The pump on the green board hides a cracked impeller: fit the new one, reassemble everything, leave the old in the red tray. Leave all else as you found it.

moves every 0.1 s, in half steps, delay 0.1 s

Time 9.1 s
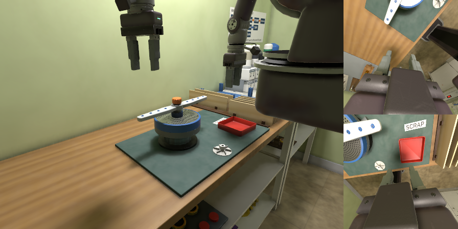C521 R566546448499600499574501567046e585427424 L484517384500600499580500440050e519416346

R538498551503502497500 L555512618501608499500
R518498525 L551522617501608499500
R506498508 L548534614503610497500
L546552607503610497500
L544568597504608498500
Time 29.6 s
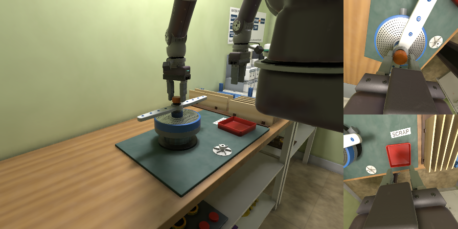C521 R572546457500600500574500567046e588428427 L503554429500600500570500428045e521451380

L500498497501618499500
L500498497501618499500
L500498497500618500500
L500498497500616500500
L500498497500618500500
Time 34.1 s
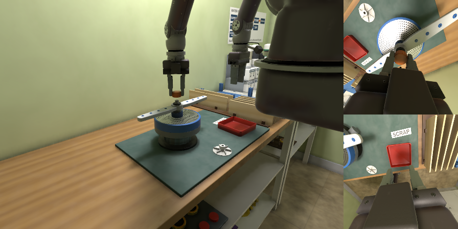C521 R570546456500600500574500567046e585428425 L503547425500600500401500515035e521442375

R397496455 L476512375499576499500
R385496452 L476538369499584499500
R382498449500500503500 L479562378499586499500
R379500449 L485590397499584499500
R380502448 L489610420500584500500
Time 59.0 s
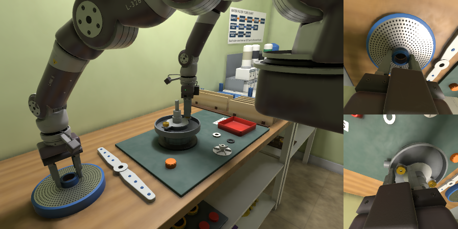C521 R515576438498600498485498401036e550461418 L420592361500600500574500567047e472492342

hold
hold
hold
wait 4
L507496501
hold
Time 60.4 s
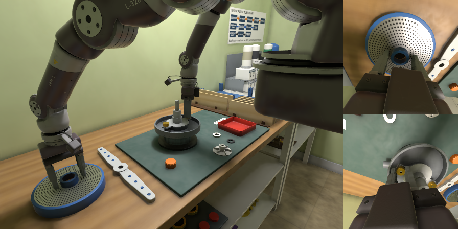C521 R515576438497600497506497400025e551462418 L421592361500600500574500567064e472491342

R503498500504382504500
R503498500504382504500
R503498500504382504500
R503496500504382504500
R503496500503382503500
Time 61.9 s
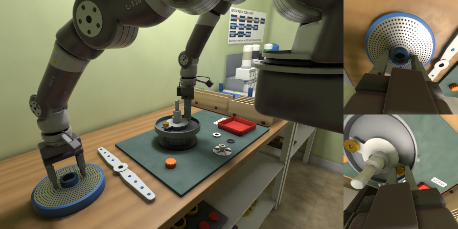C521 R515576438498600497491503600025e551462418 L421592361500600500574500567064e472491342

R503496500504382501500
R503496500504382501500
R503496500504382501500
R501496499503382503500
R501496499501382501500
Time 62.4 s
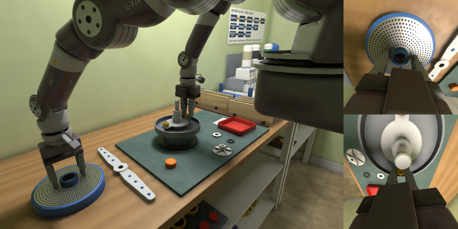C521 R515576438499600499409500541025e551462417 L421593361500600500574500567064e472491342

R503496500501384501500
R503494500503384500500
R503494500503390500500
R503494500501428501500
hold
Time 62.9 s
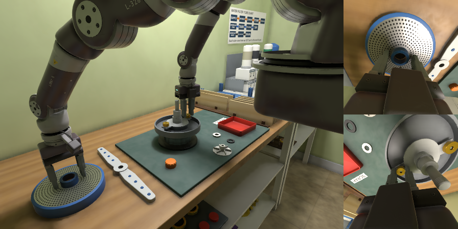C521 R515576438500600500416500445025e551462417 L421593361500600500574500567064e472491342

R503494500500496500500
R503494500500500500500
hold
R503494500500500500510
R503494500500500500508
hold
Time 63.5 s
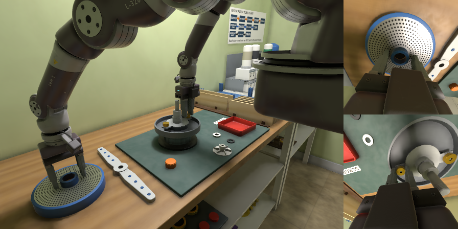C521 R515575438500600500419500441034e551462417 L421592361500600500574500567064e472491342

R504500498
R504502498500508500500
R503502500497550503500
R503502500493594505500
R503500500494618503500
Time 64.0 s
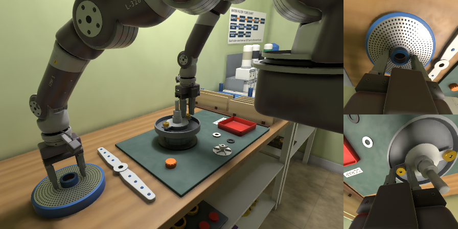C521 R515576438499600499408498461033e551462417 L421593361500600500574500567064e472491342

R504500498496624499500
R504498498497626497500
R503498500497626497500
R503498500497624497500
R503498500497624497500
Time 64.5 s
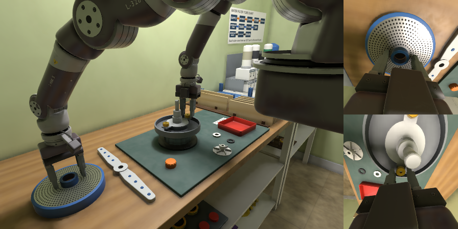C521 R515576438497600498424499565033e551462417 L421593361500600500574500567064e472491342

R503498500497624497500
R503498500496626499500
R503498500496626499500
R503498500497624497500
R504498498497624497500
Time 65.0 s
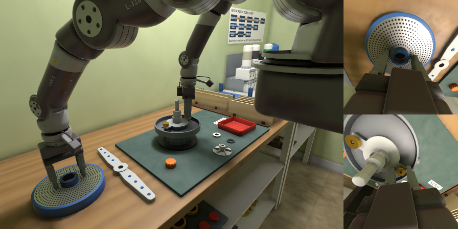C521 R515576438497600498525503597033e551462418 L421592361500600500574500567064e472491342

R504498498497616497483
R503498500497574500500
R503498500500530500500
R503498500500506500500
R503498500499492501500
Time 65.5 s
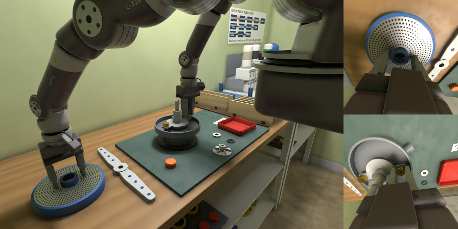C521 R515576438498600498580503560025e551462417 L421592361500600500574500567064e472491342

R503498500501450501500
R503498500503404503500
R503498500503380503500
R503498500503376503500
R503496500504376501500
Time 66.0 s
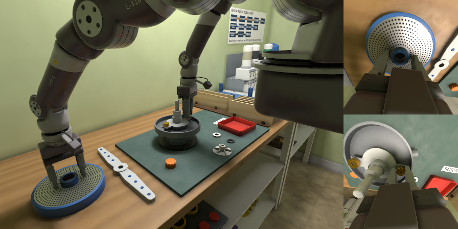C521 R515576438498600497525503597025e551462418 L421592361500600500574500567064e472491342

R503496500504376501500
R503496500504374501500
R503496500504374501500
R503496500507376501500
R503496500504376501500
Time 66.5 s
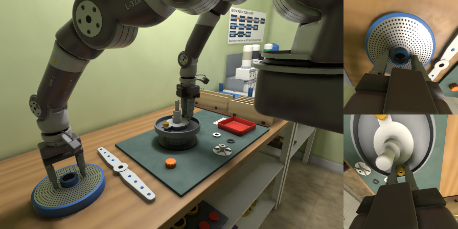C521 R515576438499600498424501565025e551462417 L421593361500600500574500567064e472491342

R503496500503374500500
R503496500503376500500
R503496500503376500500
R503494500500384500500
R503494500500426500500
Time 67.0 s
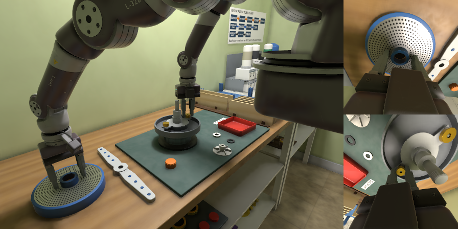C521 R515576438500600500408500460025e551462416 L421592361500600500574500567064e472491342

R503494500500470500500
hold
hold
R503498500
hold
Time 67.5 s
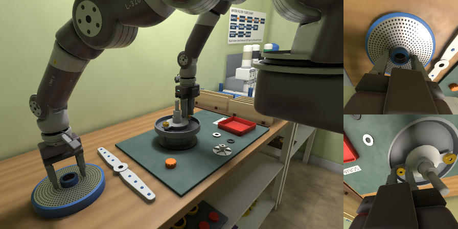C521 R515576438500600500420500440025e551462416 L421592361500600500574500567064e472491342

hold
hold
R503498500500500500510
R503498500500500500508
R504498498500504500500
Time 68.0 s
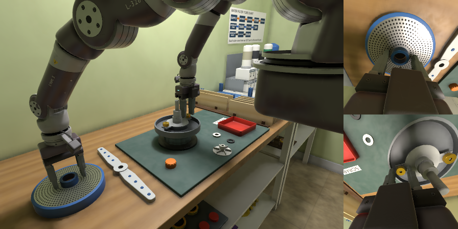C521 R515576438500600500420500441033e551462416 L421593361500600500574500567064e472491342

R504500498497538503500
R503500500496582504500
R503500500494610503500
R503498500494618500500
R503498500496618499500
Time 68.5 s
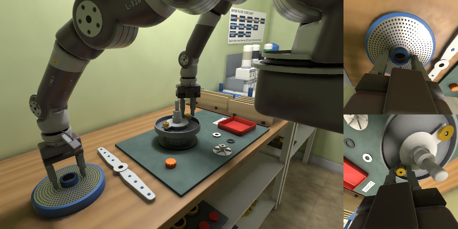C521 R515576438497600497400498506033e552462417 L421592361500600500574500567064e472491342

R503498500497618497500
R503498500497618497500
R503498500497618497500
R503498500497618497500
R503498500497618497500
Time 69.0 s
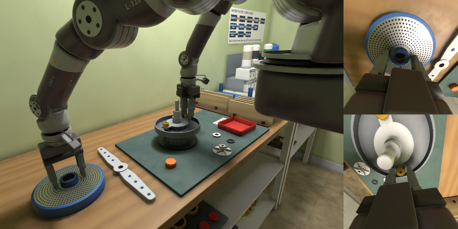C521 R515576438497600498457501590033e552462417 L421592361500600500574500567064e472491342

R503498500497618497500
R503498500497618497500
R504498498497618497500
R504498498497618500500
R503498500497616500500
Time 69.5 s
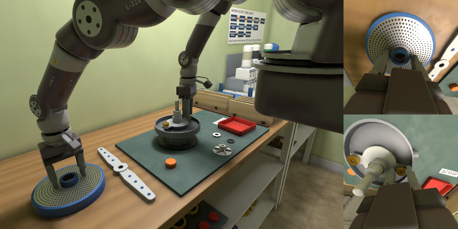C521 R515576438497600498557503582033e552462417 L421593361500600500574500567064e472491342

R503498500497618497500
R503498500497618497500
R503498500497618497500
R503498500496616499500
R503498500496618499500
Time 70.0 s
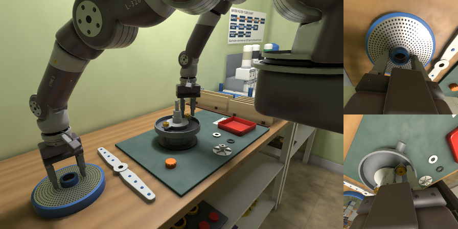C521 R515576438498600498600502491033e551462417 L421593361500600500574500567064e472491342

R503498500499618499500
R503498500497618497500
R503498500497618497500
R503500500497618497500
R503500500499618499500
